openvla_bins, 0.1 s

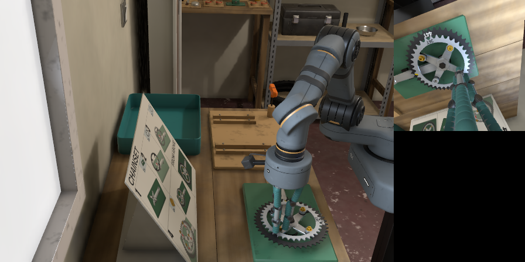R 198 225 1086, -2 87 49, 41 45 -79, 16. Base. Camera 799, 2 -87 -49

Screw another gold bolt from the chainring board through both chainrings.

128 128 128 128 128 128 31 128 128 128
